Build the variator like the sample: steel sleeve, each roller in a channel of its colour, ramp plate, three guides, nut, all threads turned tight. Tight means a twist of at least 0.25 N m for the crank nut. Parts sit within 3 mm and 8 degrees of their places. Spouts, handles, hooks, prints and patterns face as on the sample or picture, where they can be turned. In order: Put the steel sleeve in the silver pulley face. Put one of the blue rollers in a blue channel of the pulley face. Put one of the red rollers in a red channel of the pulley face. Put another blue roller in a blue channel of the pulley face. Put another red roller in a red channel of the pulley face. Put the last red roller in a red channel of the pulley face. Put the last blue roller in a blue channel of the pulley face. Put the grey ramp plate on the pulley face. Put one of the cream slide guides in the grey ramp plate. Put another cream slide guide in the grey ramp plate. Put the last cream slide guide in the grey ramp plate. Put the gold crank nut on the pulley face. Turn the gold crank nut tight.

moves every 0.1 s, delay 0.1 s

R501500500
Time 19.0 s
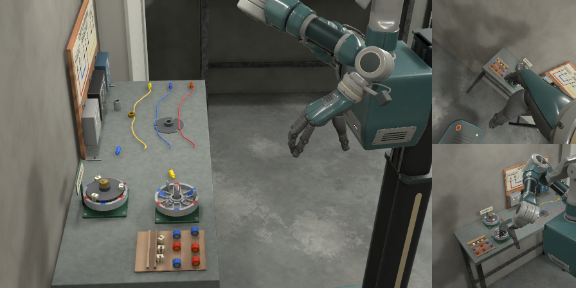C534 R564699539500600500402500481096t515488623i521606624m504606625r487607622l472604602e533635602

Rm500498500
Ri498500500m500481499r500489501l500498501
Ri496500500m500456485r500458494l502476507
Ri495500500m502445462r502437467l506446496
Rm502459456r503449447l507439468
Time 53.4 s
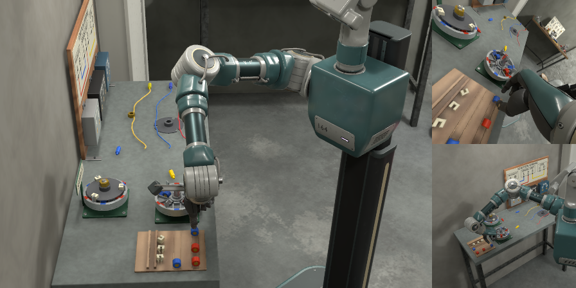C534 R491756544500600500491500600010t515529624i515564625m506543574r490540566l478540559e493677592

R501513501
R501514501t500502500i500497500
R502511500t500504500i500495500
R502505500
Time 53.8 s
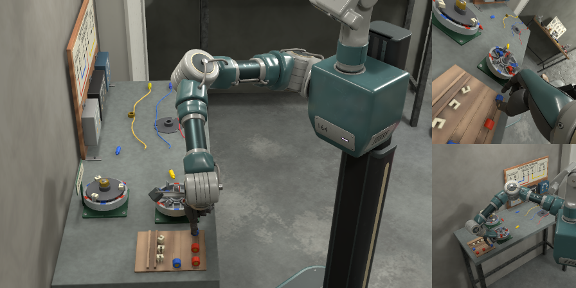C534 R491761544501600500490500600009t515529624i515564625m506543574r490540566l478540559e493680591

Rt500503500i501495500
R501500500t500498500i501495500
Rt500502499i500497499
Rt501508498i501492497m500500498r500500498l501500498
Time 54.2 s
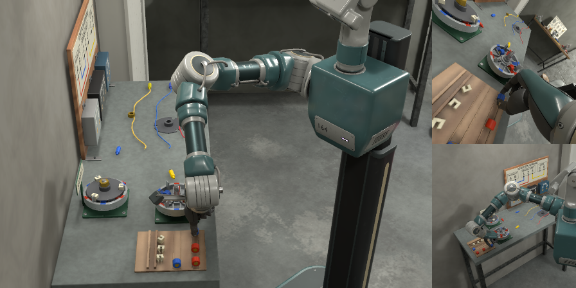C534 R491763544500600500491500600005t515531624i516559626m506543574r490540566l478540559e493681591

Rt502515496i502489495m501500497r500500497
Ri502488496l501500497
Rt501514496i502488496m500500497r500500497
Rm500500497r500500497l500500498
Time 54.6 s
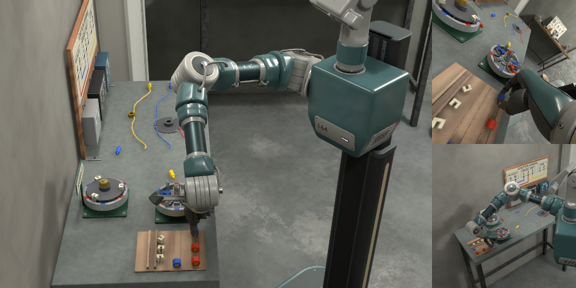C534 R491763544501600500490500600003t515533624i516558625m507544572r490540563l479540557e493681591

Rm500500497l500500498
R501500499i502487495m500500497r500500497l500500498
hold
Rt502513496m500500497r500501497l500501498
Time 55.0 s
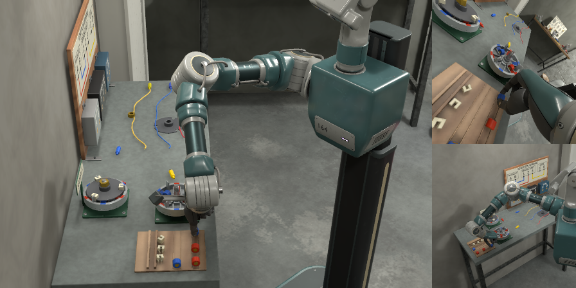C534 R491763544500600500491500600002t515533624i516558625m507544568r491540560l479540555e493681591

R502496500
R502490501m500500497l500501498
R500481508499497500500m500500497r499501499l500501498
R497473520497492500500
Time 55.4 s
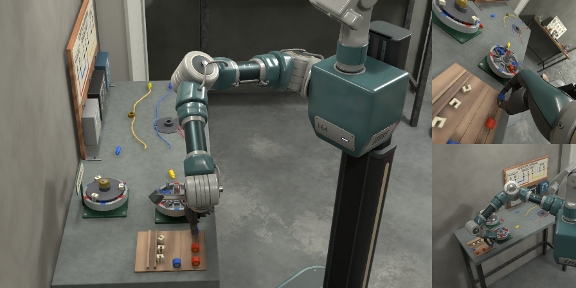C534 R491761544501600500490500600003t515533624i516558625m507544565r491541557l479541552e493680591

R494468534495487500500
R492468544494483499500m500501499r500501499e487469556
R491472548494480498500
R491480549494480498500
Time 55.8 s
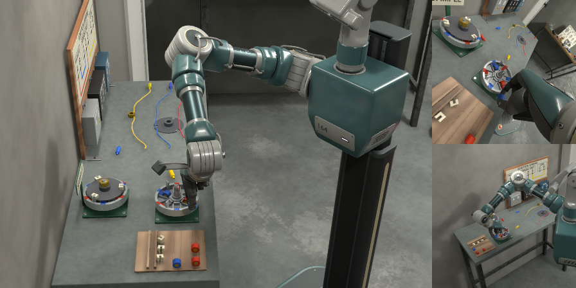C534 R489749556502600493473507596003t515533624i516558625m507544563r490542556l478541551e488668609

R492495540495482497500
R495514525496486497500
R498523511498491499500
R501519504500496500500
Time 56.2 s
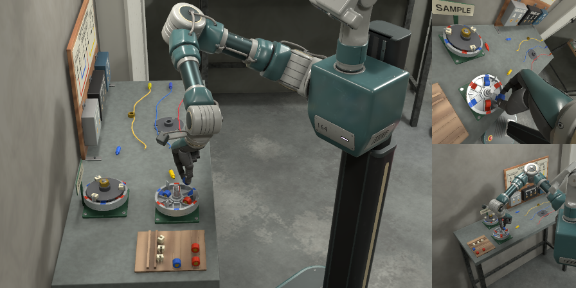C534 R485747573509599486449517584003t515533624i516558625m507545563r490542556l478541551e484666633

R502510501500499500500
hold
hold
R501500500
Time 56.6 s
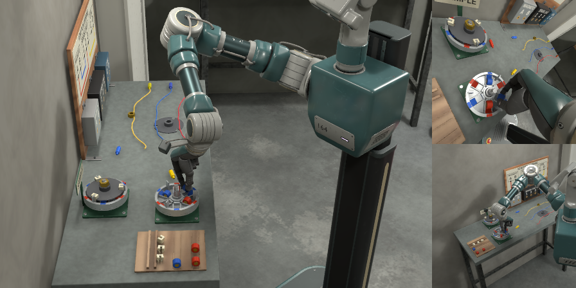C534 R485752574510598486446517582003t515533624i516558625m507545563r490542556l478542551e483669634

hold
R501501500
R501503500499501499500
R501505500499501498500
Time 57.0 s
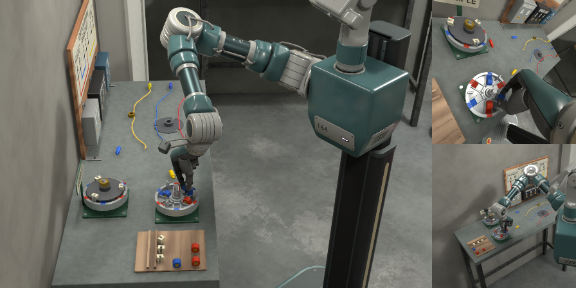C534 R485752574510598486446517582003t515533624i516558625m507545563r490542556l478542551e483669634

R501505500
R501504500
R501503502
R501502501502500502500e501497495
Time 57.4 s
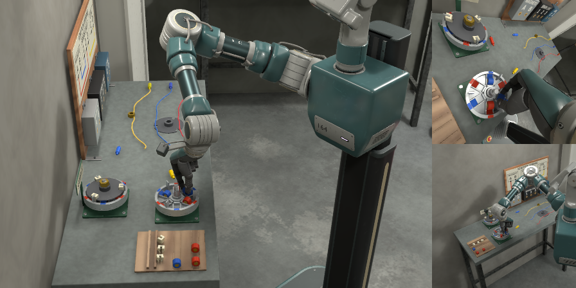C534 R485755574512598485447519583003t515533624i516558625m507545563r490542556l478542551e482671634

R502501499506500504500
R503502497509500506500
R504503496510500507500
R503503497508500505500
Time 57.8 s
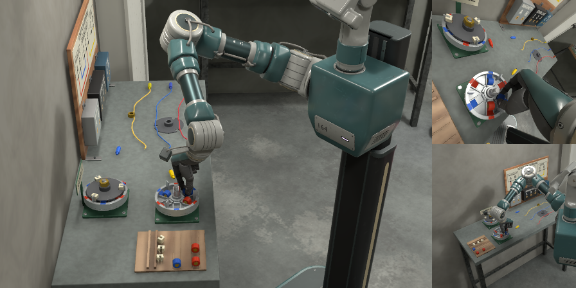C534 R485756574507599492446510584003t515533624i516558625m507545563r490542556l478541551e483669628

hold
hold
hold
hold
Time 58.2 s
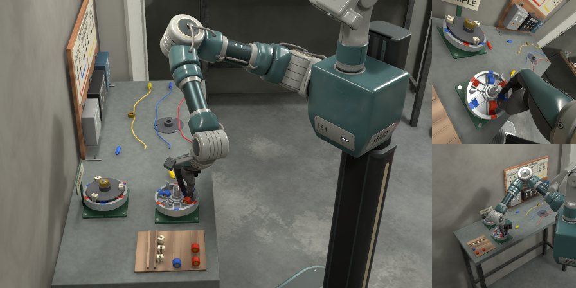C534 R485757574502600499446502584003t515533624i516558625m507545563r490542556l478541551e484669622

R502499499t501510497i501491497r500501500
Rt500503499i500497499r500501500
Rt500499500i500501500r500499500
R501499500t500499500i500501500r500499500
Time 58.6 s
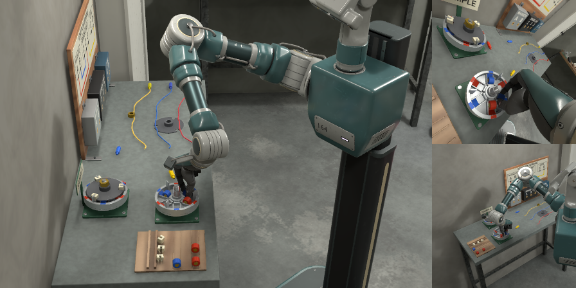C534 R485757574502600499446502584004t515533624i516559625m507545563r490543556l478542551e484669622

Rt500498500i500501500
Rt500498500i500502500
Rt500498500
hold
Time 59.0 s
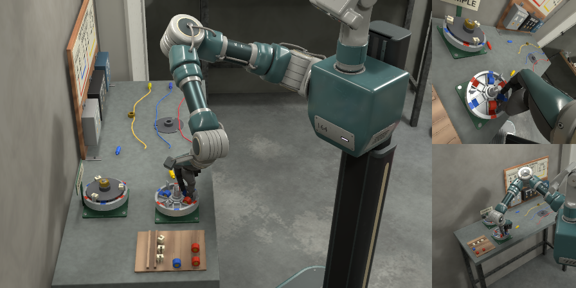C534 R485757574502600499446502584007t515531624i516561625m507545563r490542556l478541551e484669622

R501498500
R502493500
R502485499500501501500m500500501
R503475493500503501500i499502500m500500502r500498503l501498502
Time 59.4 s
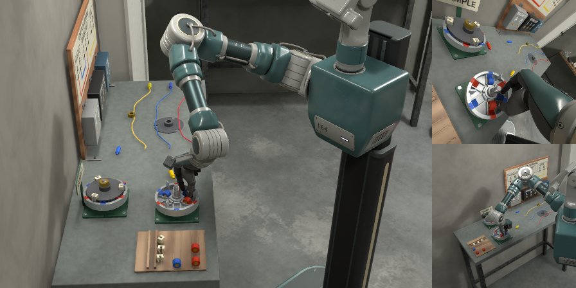C534 R485755574502600499446502584009t515529624i516562625m507545563r490542556l478541551e484669622

R505469483500507500500m500499507r500499506l501498505
R507476468500512500500m500499504l500499504
R509490454501516500500i500501500m500497505r500500503l500499503
R511504447501519500500m500499504r500500502l500500502e515511444
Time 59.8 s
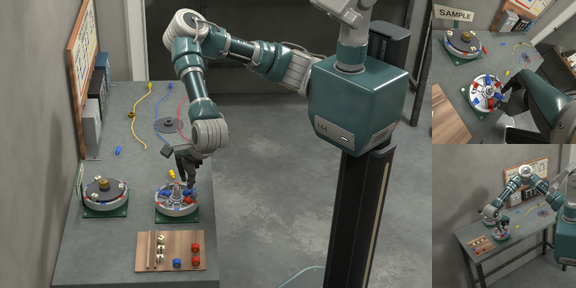C534 R487744567501600499455502589009t515529624i515564626m507544568r490541561l479540555e487665617

R512511446500520501500r500500502
R511514448500520501500r500500502l500500502
R510515450500519501500m499500502r500500502
R509515457500515500500r500500502l500500502
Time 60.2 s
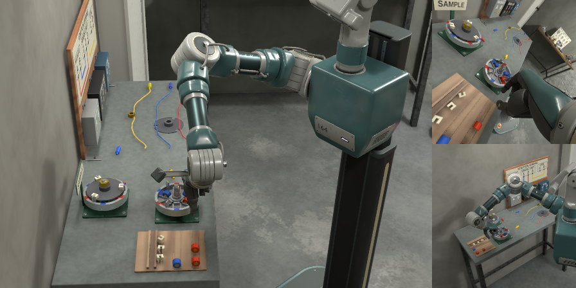C534 R491748543501600500483500599009t515529624i515565626m507543571r490541564l478539557e494672593

R508513467499510500500m500500502r500500502
R505512481499505501500m500501502
R502510492499502501500
R501506498
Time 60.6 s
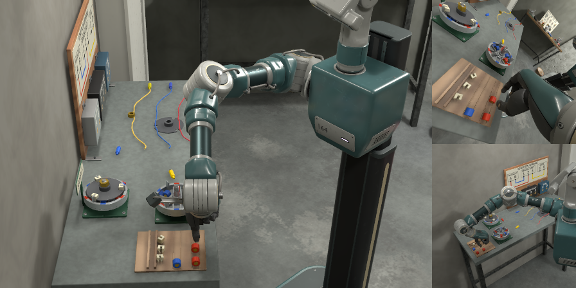C534 R493754529500600500500500600009t515529624i515565626m506543574r490540566l478539559e502682579

hold
R501500501500500500500
hold
R501500501
R501505501
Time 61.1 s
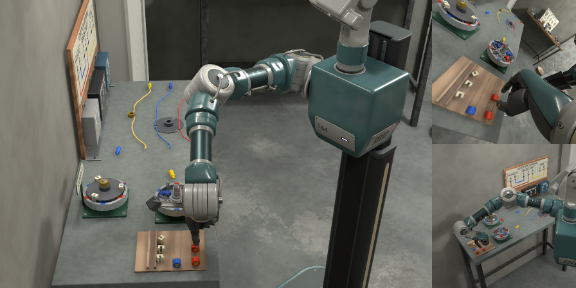C534 R493756528500600500500500600010t515529624i515565626m506543574r490540566l478539559e502683579

R502510501500499500500
R502514501
R502514501t500502500i500497500
R501510500t500504500i500495500
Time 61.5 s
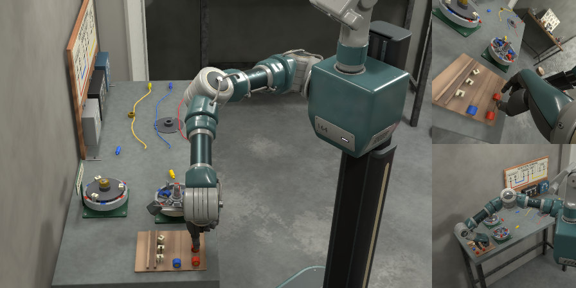C534 R493760528500600500499500600010t515529624i515565626m506543574r490540566l478539559e502685578

R501505500i500494500
Rt500504500i501494500
Rt500501500i500499499
Rt501504499i501494498m500500499r500500499
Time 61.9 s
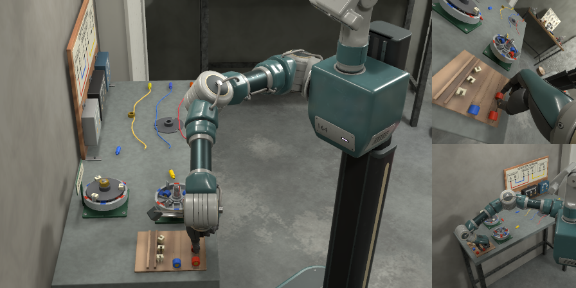C534 R493763529500600500499500600004t515532624i515560626m506543574r490540566l478539559e502687578

Rt501510497i502489496m500500497r500500497l501500498
R501499500t501514495i502486495
R501493500m500500497r500500497l501501497
R500486503500499501500m500500497r500500497
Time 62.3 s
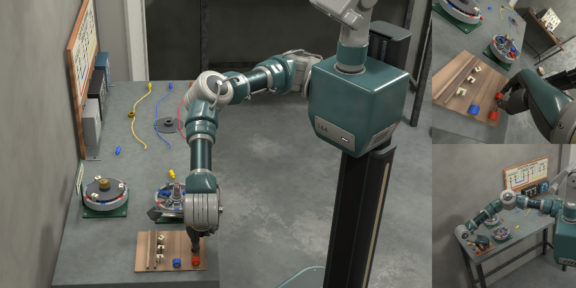C534 R493762528500600500499500600002t515534624i516558625m506544572r490540563l479539557e502687578

R495479513499496500500i502486495m500500497l500500498
R488475526497492500500m500500497r500500497l500500498
R481473537496486500500e478467542
R478474544495482499500t502513496m500500497r500500497l500501498e478467551
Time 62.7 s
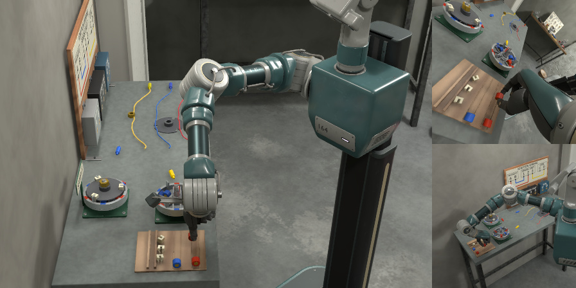C534 R490755534500600498493502600002t515534624i516558625m506544569r491540561l479540555e497680585

R477475546495481498500
R476478546495480498500i502487496m500500497r499501498l500501498
R476486544495481498500
R479496541496483498500m500500497r500501499l500501498
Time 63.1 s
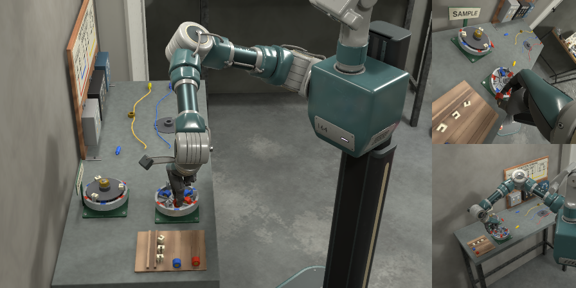C534 R479744555505599489462512592003t515533624i516558625m506544565r490541558l478541552e486666617

R486512529497486498500
R493522515498490499500i502487495m500501498r500501499e493509519
R498522505499495500500e496508505
R500514501
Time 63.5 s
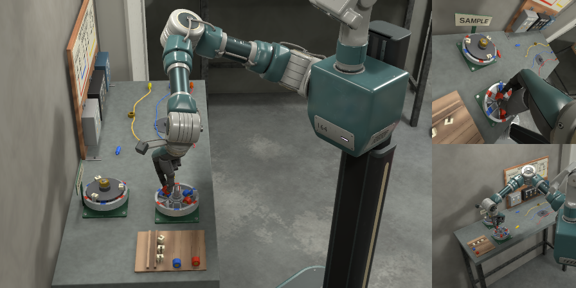C534 R473749566510599486446517583003t515533624i516558625m507545563r490542556l478542551e483669628

R501506501
R501501501500500500500
hold
hold
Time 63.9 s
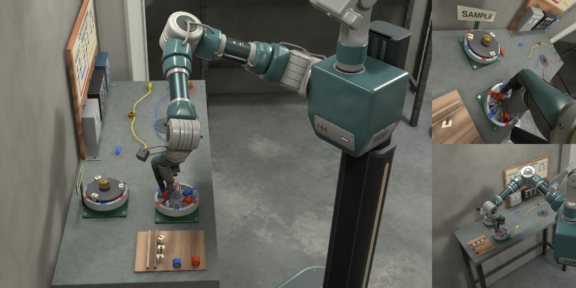C534 R473752566510598486446517582003t515533624i516558625m507545563r490542556l478542551e483670628

R502503499501501501500
R502506499503502502500
R502506500
R501504500
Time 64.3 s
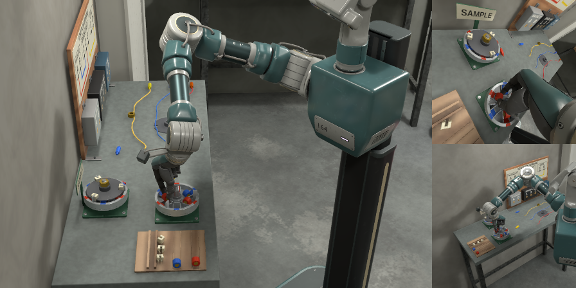C534 R473754566509599488447515583003t515533624i516558625m507545563r490542556l478542551e483670626

R500503502
R500502503500500501500
R502501500504500503500
R503502498508500506500
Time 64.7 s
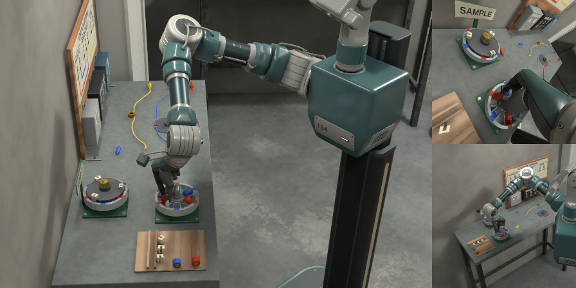C534 R473755567508599488447514583003t515533624i516558625m507545563r490542556l478542551e483671626

R504503496510500507500
R504502496509500506500
R503501498505500504500
hold
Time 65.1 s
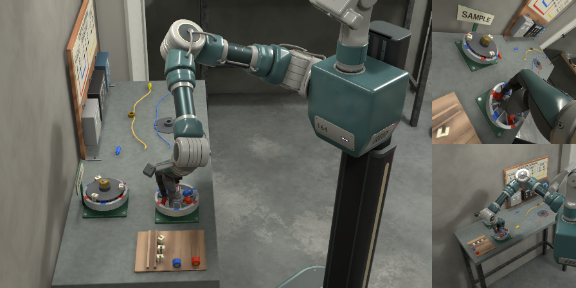C534 R473756566499600501446499584003t515533624i516558625m507545563r490542556l478542551e485671616

hold
hold
Rt501511497i501490497r500501500
Rt500504499i500497499
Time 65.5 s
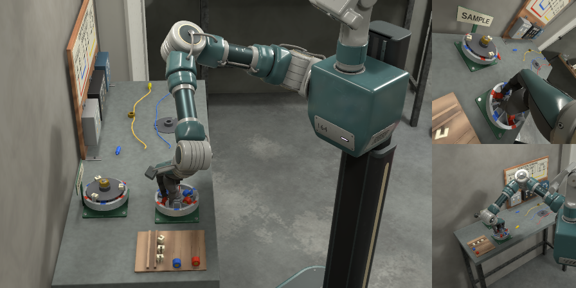C534 R473757566498600502446497584003t515533624i516558625m507545563r490542556l478542551e485671615

Rt500499500i500501500r500499500
Rt500498500r500499500
Rt500498500i500501500
Rt501498500i500502500
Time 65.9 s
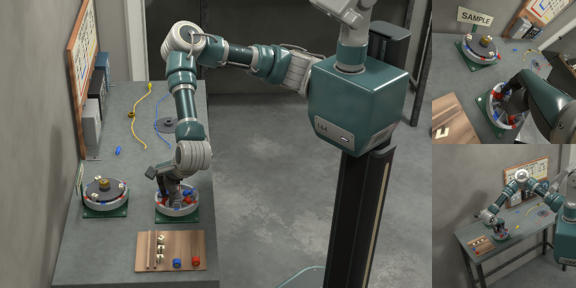C534 R473757566498600502446497584006t515532624i516560626m507545563r490542556l478542551e485671615

Rt501498500
R501499500501500500500t500498500
hold
R501499499500500500500
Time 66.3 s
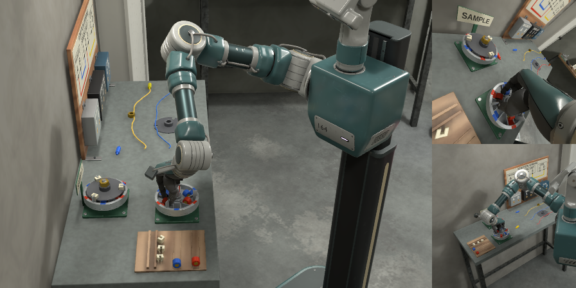C534 R473756566498600503446497584008t515530624i516562626m507545563r490542556l478542551e485671615

R502498500
R502492500
R502485498
R506477489500503500500t500501500i499502500m500500502r500499502l500499501
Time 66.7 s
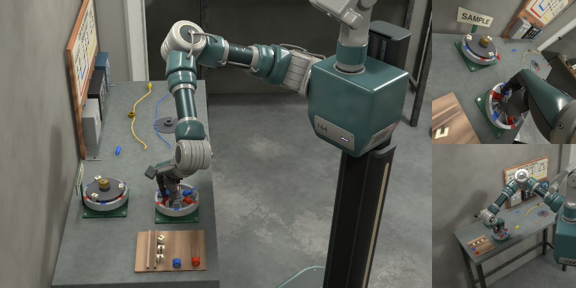C534 R473755566498600503446497584009t515529624i516562626m507545563r490542556l478542551e485670615

R511474477500506500500t500500501i499503500m500499507r500499506l501498505
R517485463500510500500m500499505l500498504
R521498453499513499500m500499507l501498504e516509452
R523508448499515499500m500500505r500500502l500499504
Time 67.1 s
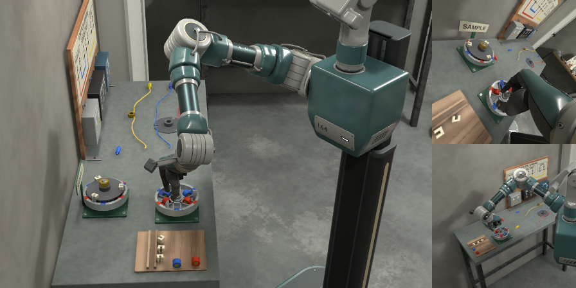C534 R477746557498600502454497589010t515529625i515565626m507544568r490540561l479540555e489668607

R523512448499515500500m500500505r500500502
R523514449498515500500r500500502l500500503
R523513451498515499500r500500502
R520511457499512499500r500500502e528534459
